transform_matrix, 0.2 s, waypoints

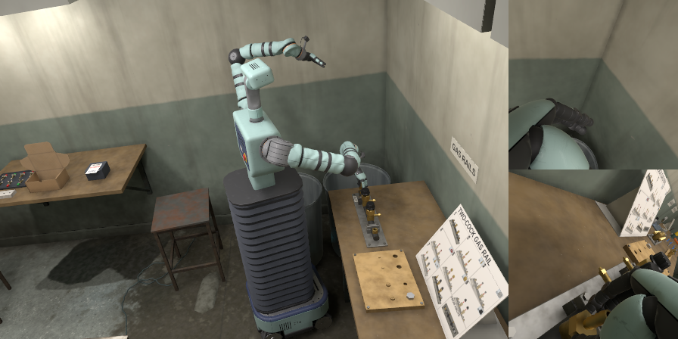R 447 -131 55, 0 0 -100, 6 -100 0, 18, tips 12 24 104, 18 55 105, 3 54 105. L 426 238 597, 65 -54 -53, -41 -84 36, 81, tips 13 10 103, 18 -89 104, 3 -89 105. Base. Camera -292 -1665 1287, 12 84 -53, 96 -24 -16
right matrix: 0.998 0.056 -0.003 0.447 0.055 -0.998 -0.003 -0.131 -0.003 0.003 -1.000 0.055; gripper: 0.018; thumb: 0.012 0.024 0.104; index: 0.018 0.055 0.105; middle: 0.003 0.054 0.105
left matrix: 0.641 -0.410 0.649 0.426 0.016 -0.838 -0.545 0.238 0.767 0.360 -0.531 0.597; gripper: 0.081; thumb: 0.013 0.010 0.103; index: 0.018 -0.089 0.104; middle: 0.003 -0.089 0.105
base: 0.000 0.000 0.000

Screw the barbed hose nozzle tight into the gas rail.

right matrix: 0.949 -0.314 -0.005 0.447 -0.314 -0.949 -0.003 -0.130 -0.004 0.004 -1.000 0.055; gripper: 0.003; thumb: 0.016 0.049 0.094; index: 0.017 0.038 0.099; middle: 0.003 0.047 0.102
left matrix: 0.641 -0.410 0.649 0.426 0.015 -0.839 -0.544 0.239 0.768 0.359 -0.531 0.597
